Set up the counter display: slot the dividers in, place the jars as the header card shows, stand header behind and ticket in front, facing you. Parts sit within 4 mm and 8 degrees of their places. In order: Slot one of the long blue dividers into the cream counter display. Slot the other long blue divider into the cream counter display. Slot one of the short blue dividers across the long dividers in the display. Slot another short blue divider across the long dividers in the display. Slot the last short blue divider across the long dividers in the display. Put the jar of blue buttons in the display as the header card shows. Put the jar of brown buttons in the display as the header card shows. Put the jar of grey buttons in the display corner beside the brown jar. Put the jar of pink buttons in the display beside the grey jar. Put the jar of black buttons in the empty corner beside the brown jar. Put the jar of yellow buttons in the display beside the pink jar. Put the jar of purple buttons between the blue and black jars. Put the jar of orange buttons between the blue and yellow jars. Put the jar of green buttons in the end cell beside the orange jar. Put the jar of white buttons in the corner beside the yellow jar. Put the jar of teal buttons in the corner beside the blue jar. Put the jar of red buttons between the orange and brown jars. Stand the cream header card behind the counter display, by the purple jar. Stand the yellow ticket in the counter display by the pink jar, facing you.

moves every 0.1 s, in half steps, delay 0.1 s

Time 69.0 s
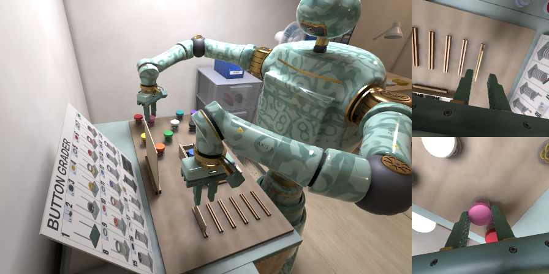C533 R449622469501600500462500407037e496550522 L508608342500600499408499461026e575557313

R558438459
R576454446
R586476437e496480489
R590490435e492486480
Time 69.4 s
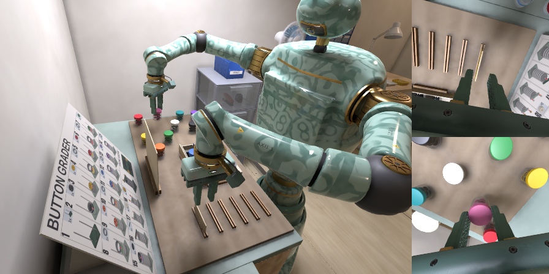C533 R462611460501600500462500407037e497546522 L509608342500600499408499461026e575556313

R591496433 Le500506500
R591500433
R591502433
R591500431
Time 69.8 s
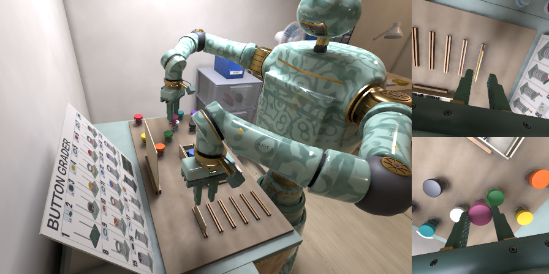C533 R481611445501600500462500407037e493545514 L509608342500600499408499461026e575557313

R591500431
R591500433
R591500433
R591500433
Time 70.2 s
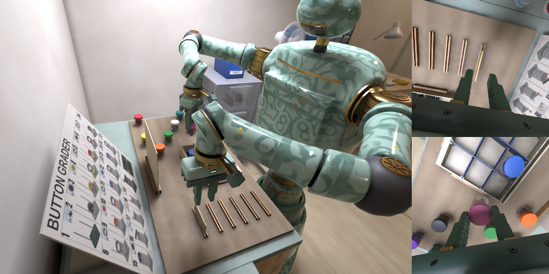C533 R500610430501600500462500407037e488546499 L509608342500600499408499461026e575557313

R591500431
R590502430
R586506433
R570516447
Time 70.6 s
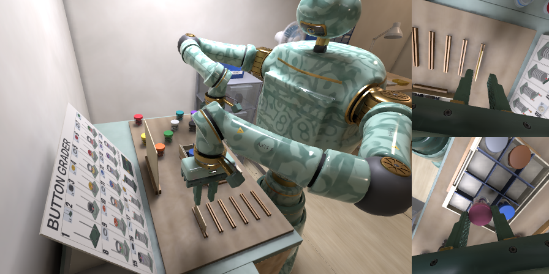C533 R519611415501600500462500407037e487547477 L509608342500600499408499461026e575557313

R552522463
R527516482
R510506494
hold
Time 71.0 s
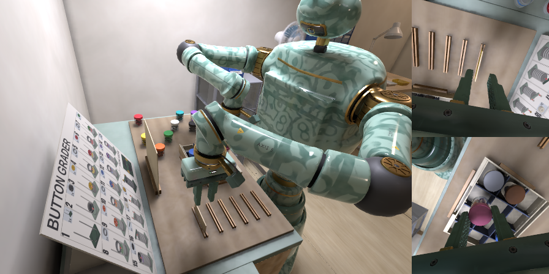C533 R528614409501600500462500407037e488550469 L509608342500600499408499461026e575557313

hold
R503518499501500498500
R506538501
R504544500498500499500
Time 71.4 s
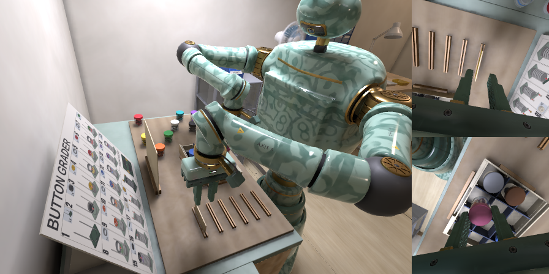C533 R528617408502600500462501407037e488552468 L509608342500600499408499461026e575557313

R502538501498500499500
R500526500
R502516501
hold
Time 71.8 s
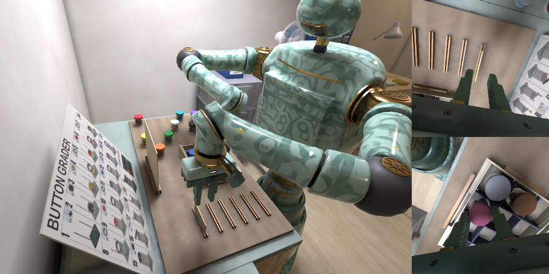C533 R529624408503600500462501407037e488556468 L509608342500600499408499461026e575557313

R502502501500500500508
hold
hold
hold
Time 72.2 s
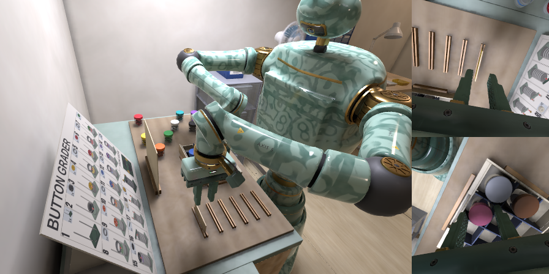C533 R529625408503600500462501407045e488557468 L509608342500600499408499461026e575557313

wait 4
R499500502
hold
hold
hold
R501478503
R498460508
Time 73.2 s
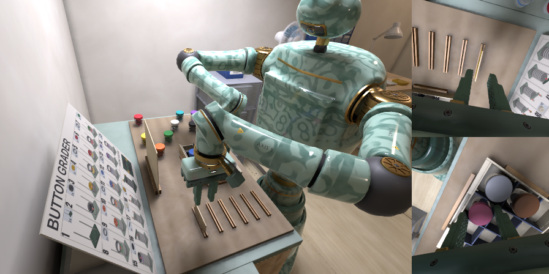C533 R529625409503600500462501407045e488556469 L509608342500600499408499461026e575557313

R484466532
R466484561502500501507
R453494584
R448496593500500500507
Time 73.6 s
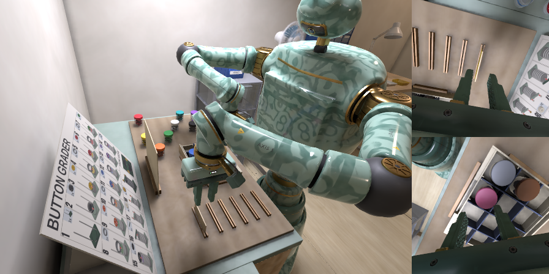C533 R523619418502600500462501407052e486551483 L509608342500600499408499461026e575557313

R446498596
R446500596
R444500597502500501500
R444500597
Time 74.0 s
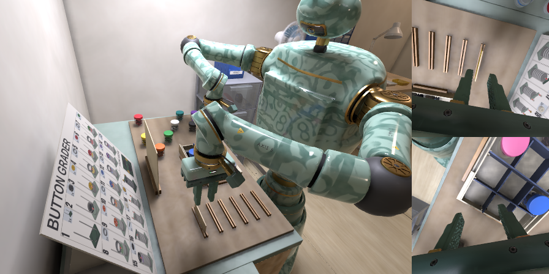C533 R511619439502600499462500407058e491550511 L509608342500600499408499461026e575557313

R445500595
R445500594501500503500
R454498580
R466498561
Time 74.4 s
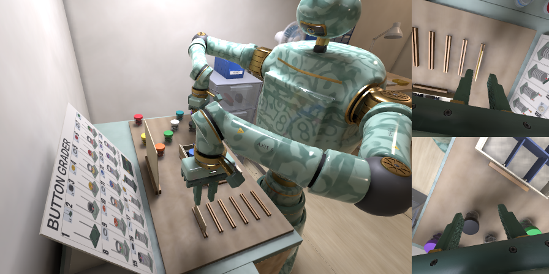C533 R500619459501600499462500407058e503550533 L509608342500600499408499461026e575557313

R479500534
hold
hold
R500498500502500501500
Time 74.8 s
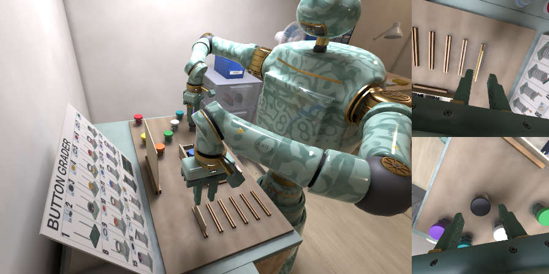C533 R496619465501600500463500407058e506551536 L509608342500600499408499461026e575557313

hold
R502502501
R503514499
R503524499
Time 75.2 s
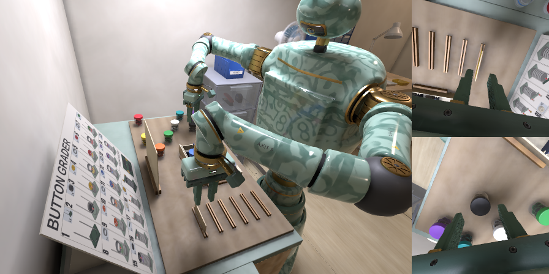C533 R496619465501600500463500407058e506551536 L509608342500600499408499461026e575557313

R501526498
R500524500500500500491
R502518501
R502512501
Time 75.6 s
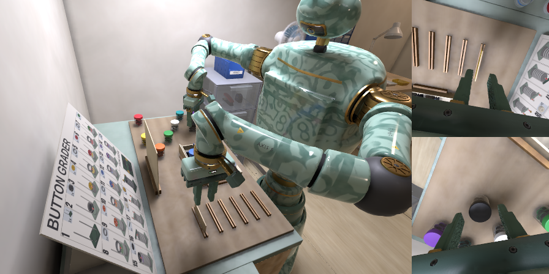C533 R496625465501600500463501407049e505553535 L509608342500600499408499461026e575557313

hold
hold
R500498500500500500486
hold
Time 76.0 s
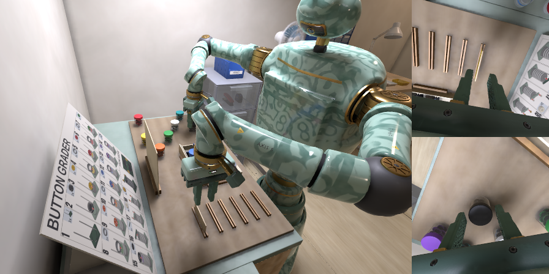C533 R496626465501600500463501407037e505553535 L509608342500600499408499461026e575557313

R502500501500500500497
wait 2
R501476498
R504452493
R509440469
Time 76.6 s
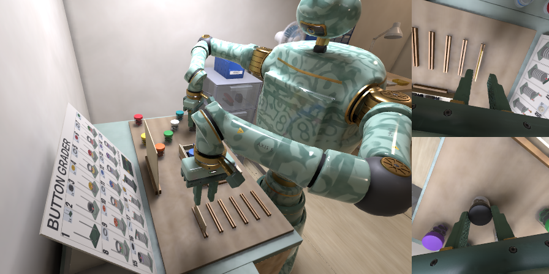C533 R496623465501600500462501407037e505552535 L509608342500600499408499461026e575557313

R513438442
R514454420e451466423
R516472408
R518488404
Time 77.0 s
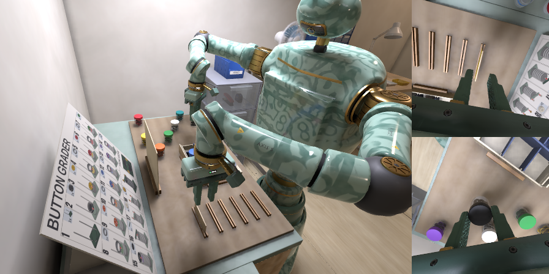C533 R499612451501600501462501407037e496545520 L509608342500600499408499461026e575557313

R519496402
R518498400
R520500401
R520500401
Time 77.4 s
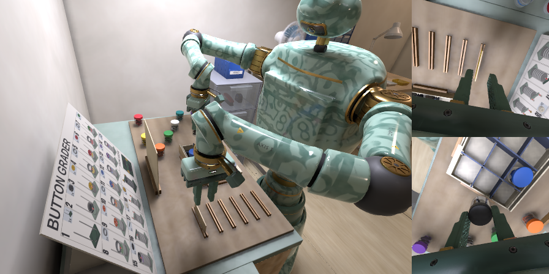C533 R503611429501600501462501407037e488544497 L509608342500600499408499461026e575557313

R520500401
R518500400
R518500400
R518504400
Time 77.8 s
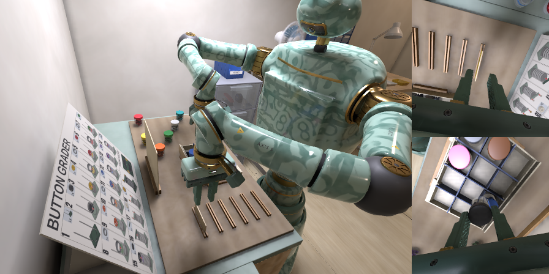C533 R506611408501600501462501407037e488545474 L509608342500600499408499461026e575557313

R518508404
R514516425
R508522451
R503516475
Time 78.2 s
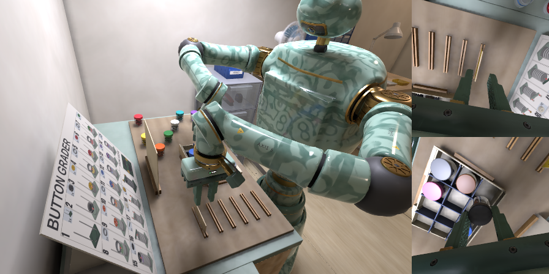C533 R510613389501600501462501407037e491547457 L509608342500600499408499461026e575557313

hold
hold
hold
R500520500
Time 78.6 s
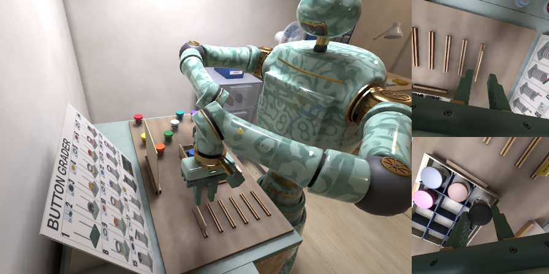C533 R510615387501600500462501407037e492548457 L509608342500600499408499461026e575557313

R500538500
R500542500
R500536500
R502526501
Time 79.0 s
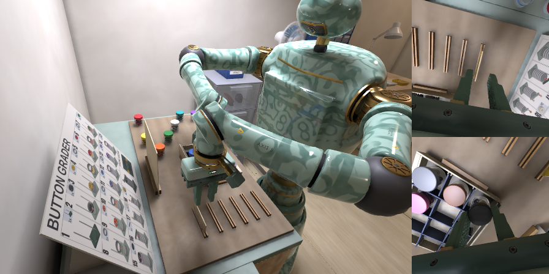C533 R510622387501600500463501407037e492553456 L509608342500600499408499461026e575557313

R500516500
R500508500
R500502500500500500508
hold
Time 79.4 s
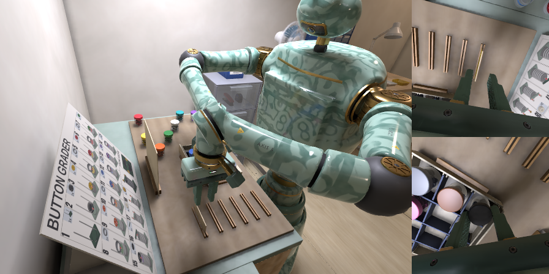C533 R510625387501600500462501407038e492554456 L509608342500600499408499461026e575557313

hold
hold
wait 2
R496480507
R488464516
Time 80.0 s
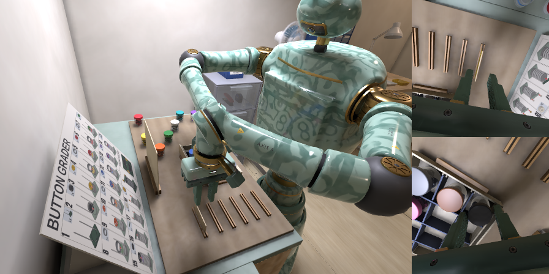C533 R510624388501600500462501407045e492553456 L509608342500600499408499461026e575557313

R467466540
R447480563500500500507
R432490576
R428496579500500500507
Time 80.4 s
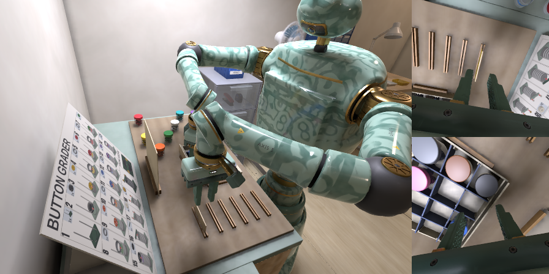C533 R499619399501600500462500407052e488549470 L509608342500600499408499461026e575557313

R430500579
R430500579502500501500
R427498578
R425498572
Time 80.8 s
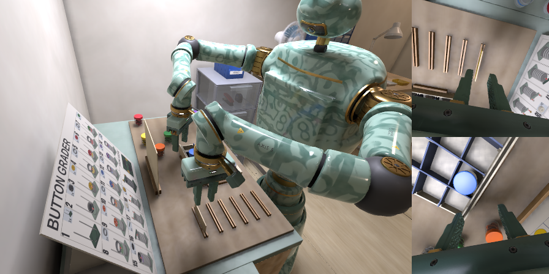C533 R483619417501600500463500407058e487548487 L509608342500600499408499461026e575557313

R422500569
R418500563
R409498549
R406498534
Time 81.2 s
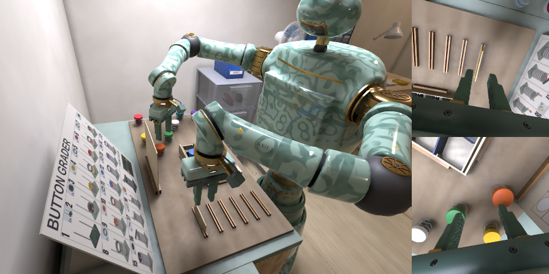C533 R465619430501600500463501407058e488547497 L509608342500600499408499461026e575557313

R419498520
R437500510
R467500504
R491498500
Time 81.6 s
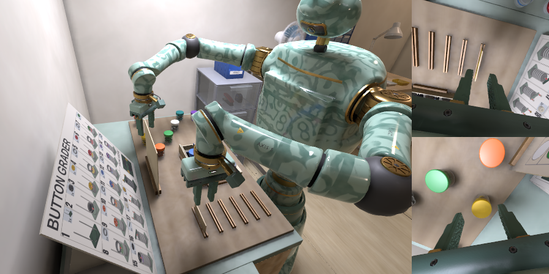C533 R451620434501600501463501407058e487548494 L509608342500600499408499461026e575557313

hold
R501498498
R500502500
R502512501
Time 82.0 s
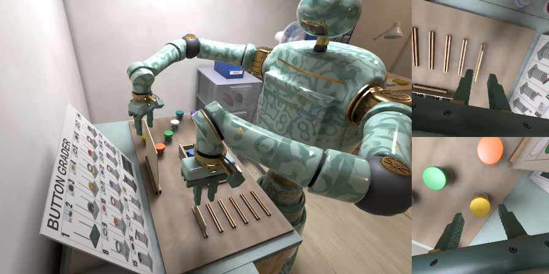C533 R451620433501600501463501407058e487548493 L509608342500600499408499461026e575557313

R504522500
R503526499
R502524501499500502491
R502518501
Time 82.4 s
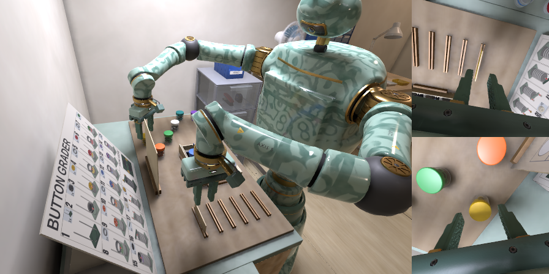C533 R451625433500600501463501407049e487551493 L509608342500600499408499461026e575557313

R502512501
hold
hold
R500500500500500500486
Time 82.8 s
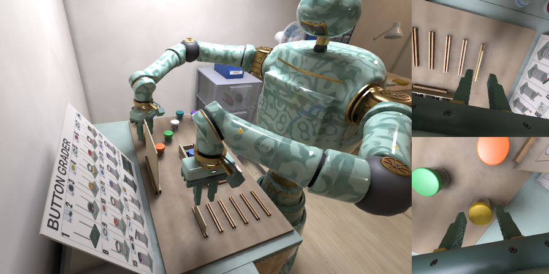C533 R451627433500600500462500407049e487552493 L509608342500600499408499461026e575557313

hold
R502500501500500500497
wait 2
R504474500
R513448500
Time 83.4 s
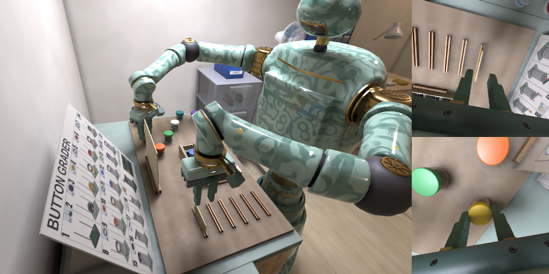C533 R451626433500600501462501407037e487551494 L509608342500600499408499461026e575557313

R540436495
R568438489
R589454486501500498500
R602474483
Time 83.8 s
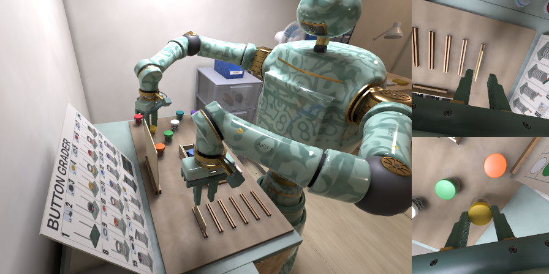C533 R461613431500600500462500407037e488544498 L509608342500600499408499461026e575557313

R606490483
R609498482
R609500482
R609500482
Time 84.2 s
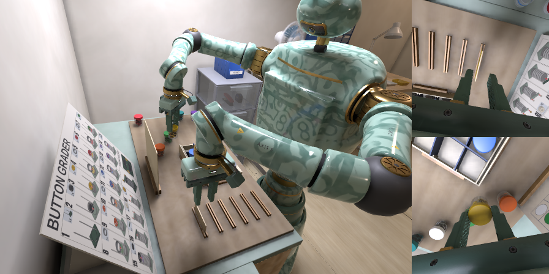C533 R484611427500600501462500407037e489543498 L509608342500600499408499461026e575557313

R609500482e494510475
R609500482
R609502482
R604506482
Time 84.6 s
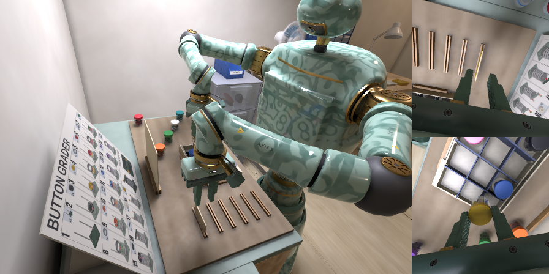C533 R507611423500600500462500407037e487544491 L509608342500600499408499461026e575557313

R585516486
R556522490
R529516494
hold
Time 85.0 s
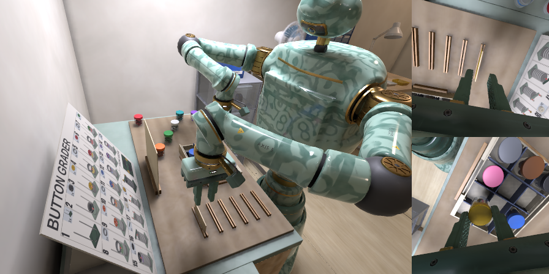C533 R523614420500600501462501407037e487547482 L509608342500600499408499461026e575557313

hold
hold
R502518501
R502538501
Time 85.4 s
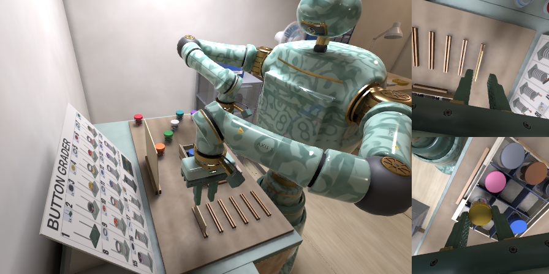C533 R524616420501600500462501407037e487548482 L509608342500600499408499461026e575557313

R502542501
R502536501
R502526501
R502516501
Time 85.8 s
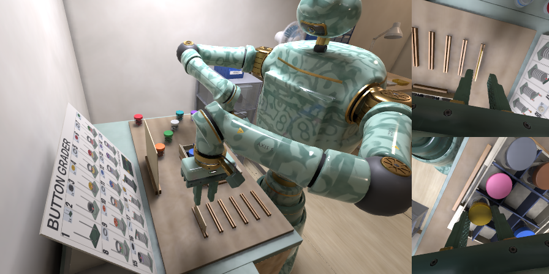C533 R524624420501600501462501407037e487553481 L509608342500600499408499461026e575557313

R500506500
R500502500500500500508
hold
hold
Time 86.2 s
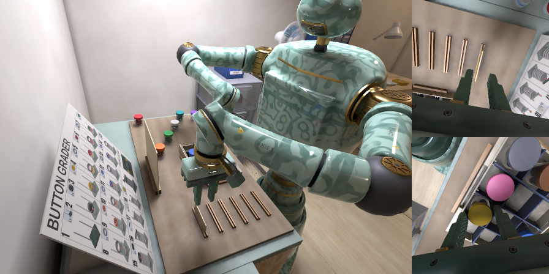C533 R524625420501600500462501407045e487554481 L509608342500600499408499461026e575557313

hold
R500478500
R497460505
R485468531
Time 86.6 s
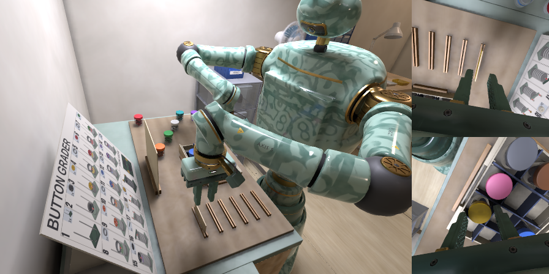C533 R523621421501600500462501407045e487551482 L509608342500600499408499461026e575557313

R473484560500500500506
R461494584
R456498594500500500509
R455498601
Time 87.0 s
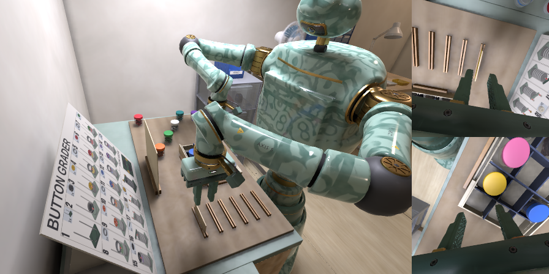C533 R517619434501600500462500407058e488549496 L509608342500600499408499461026e575557313

R456498603
R457500606
R462500606
R463500607
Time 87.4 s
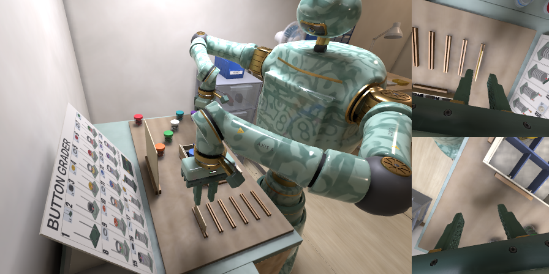C533 R506619460501600499462500407058e502549531 L509608342500600499408499461026e575557313

R465500608
R466500606
R470500603502500501500
R475500588
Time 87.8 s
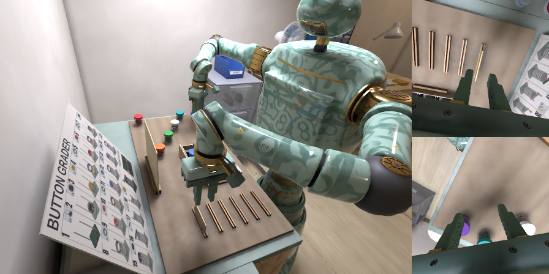C533 R499619483501600499463500407058e523555550 L509608342500600499408499461026e575557313

R481500566
R489500537
hold
hold
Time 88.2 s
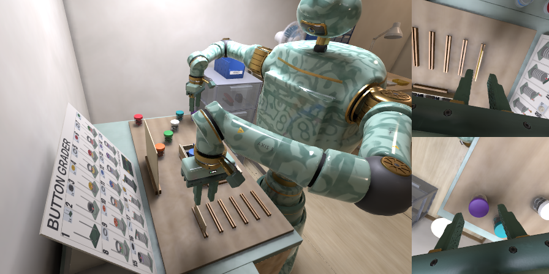C533 R497619492501600500463500407058e531557555 L509608342500600499408499461026e575557313

hold
R503510504
R504522506
R503526504
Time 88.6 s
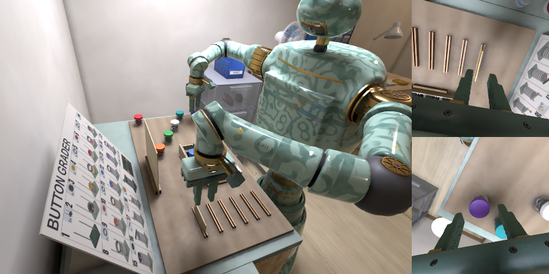C533 R497621492501600500463501407058e531557555 L509608342500600499408499461026e575557313

R502524501498500499491
R500518500
R500512500
hold
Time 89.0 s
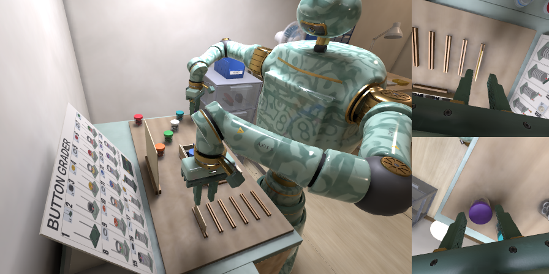C533 R497626492501600500463500407049e531557555 L509608342500600499408499461026e575557313

hold
R502500501502500501486
hold
R500500500500500500500
